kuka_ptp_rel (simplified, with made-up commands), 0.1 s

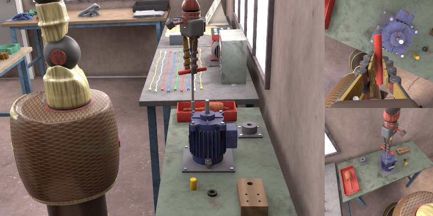R joints 11 -5 28 104 0 54 -24, 486 -83 350, 0 1 -100, 23 -97 -1, 13. Torso joints 258. Base. Camera 153 -1464 796, 14 91 -39, 98 -18 -5

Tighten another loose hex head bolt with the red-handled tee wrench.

PTP_REL {A1 0.00, A2 -0.17, A3 0.04, A4 0.13, A5 0.06, A6 -0.22, A7 -11.77}
GRIP(0.0)
